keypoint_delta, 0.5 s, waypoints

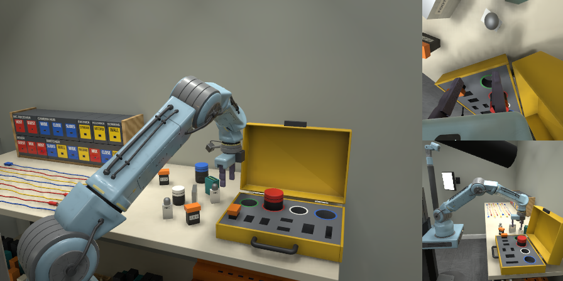R 59 429 1066, 0 100 0, 49 0 87, 55. Base. Camera 544, -1 27 96, 100 2 0

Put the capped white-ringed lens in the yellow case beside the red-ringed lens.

R334528566492501507510501495 B500500500
